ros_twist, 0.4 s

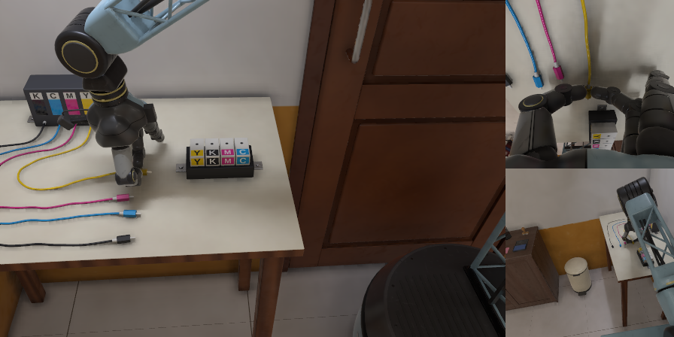R 877 -98 27, -13 -3 -99, -5 -100 4, 6, tips 0 -17 159, 30 108 171, 0 12 160, -30 102 174. Base. Camera 744 563 634, -10 -73 -67, -99 9 5

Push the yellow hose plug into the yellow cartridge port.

twist: {linear: {x: -0.004, y: 0.003, z: 0.079}, angular: {x: -0.07, y: -0.63, z: -0.33}}
gripper: {position: 0.000}
thumb: {thumb_x: 0.000, thumb_y: 0.000, thumb_z: 0.000}
index: {index_x: 0.000, index_y: 0.000, index_z: 0.000}
middle: {middle_x: 0.000, middle_y: 0.000, middle_z: 0.000}
ring: {ring_x: 0.000, ring_y: 0.000, ring_z: 0.000}
cmd_vel: {linear: {x: 0.000, y: 0.000}, angular: {z: 0.000}}
